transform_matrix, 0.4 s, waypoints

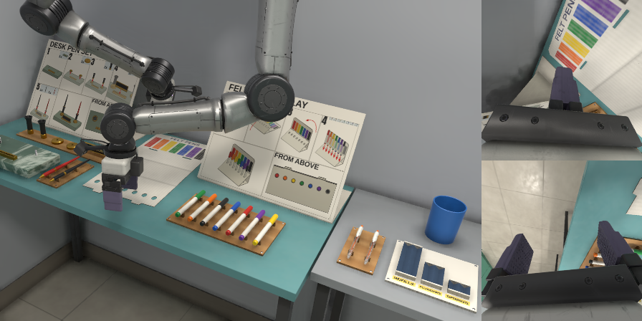R -76 82 114, -5 1 -100, 98 -19 -5, 94. L 350 6 155, 57 -11 -81, -80 15 -58, 0. Base. Camera -989 -82 689, 88 -10 -46, -7 -99 7
right matrix: 0.186 0.981 -0.053 -0.076 0.982 -0.186 0.009 0.082 -0.001 -0.054 -0.999 0.114; gripper: 0.094
left matrix: -0.188 -0.801 0.569 0.350 -0.982 0.152 -0.110 0.006 0.001 -0.580 -0.815 0.155; gripper: 0.000
base: 0.000 0.000 0.000

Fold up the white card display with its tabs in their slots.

right matrix: 0.186 0.981 -0.053 -0.077 0.983 -0.186 0.010 0.082 0.000 -0.054 -0.999 0.114
left matrix: -0.188 -0.801 0.568 0.349 -0.982 0.152 -0.110 0.006 0.002 -0.579 -0.816 0.155
base: 0.036 0.059 -0.169
